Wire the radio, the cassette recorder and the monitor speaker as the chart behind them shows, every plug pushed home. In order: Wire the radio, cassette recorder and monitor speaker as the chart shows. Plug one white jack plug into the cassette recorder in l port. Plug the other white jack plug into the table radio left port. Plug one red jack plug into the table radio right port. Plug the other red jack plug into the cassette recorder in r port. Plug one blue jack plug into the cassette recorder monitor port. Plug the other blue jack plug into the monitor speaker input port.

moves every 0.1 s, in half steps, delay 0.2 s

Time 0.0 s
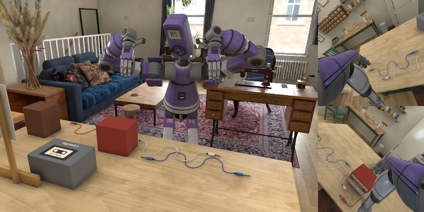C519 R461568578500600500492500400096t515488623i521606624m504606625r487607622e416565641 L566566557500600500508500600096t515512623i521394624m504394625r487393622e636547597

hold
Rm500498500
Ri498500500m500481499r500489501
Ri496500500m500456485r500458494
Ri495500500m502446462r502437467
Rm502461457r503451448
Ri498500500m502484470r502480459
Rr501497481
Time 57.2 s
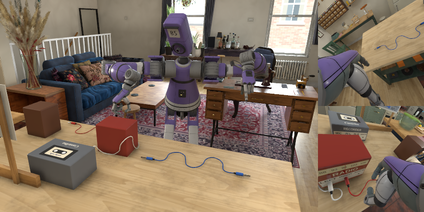C519 R450622573517598492412511453014t517527606i517567608m507543574r490540566e417574651 L618598574500600500511500599072t515512623i515395624m506457575r490460566e666579650

R489452537503442510500
R492450539501442512500
R492450539501442512500
R492450539501442512500
R491456537499448510500
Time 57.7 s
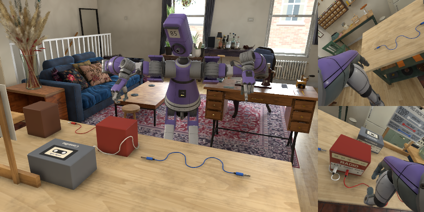C519 R447609584509600500447504415014t517527606i517567608m507543574r490540566e415577668 L618598574500600500511500599072t515512623i515395624m506457575r490460566e666579650

R491460533497452508500
R492470525499462506500
R496480516500476504500
R499490508500488502500
hold
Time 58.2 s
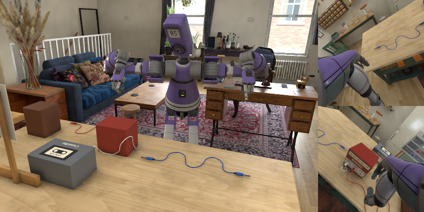C519 R445599592500600500486500401014t517527606i517567608m507543574r490540566e415579678 L618598574500600500511500599072t515512623i515395624m506457575r490460566e666579650

hold
hold
B501499500
B502497498
B502494496
B503491493
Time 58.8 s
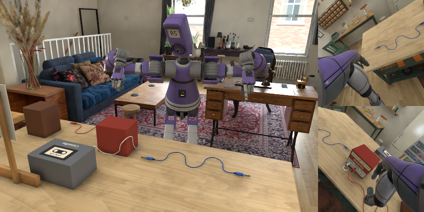C519 R444598593500600500489500401014t517527606i517567608m507543574r490540566e414580678 L618598573500600500511500599072t515512623i515395624m506457575r490460566e666579650

B505487491
B506484488
B507481486
B508478485
B509475483
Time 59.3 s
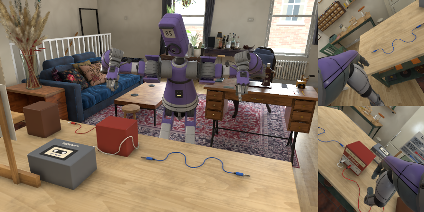C519 R435598594500600500486500401014t517527606i517567608m507543574r490540566e409580680 L608598569500600500514500599072t515512623i515395624m506457575r490460566e660579645

B510473481
B511471479
R500500500 B511468477
B512466476
B513464474
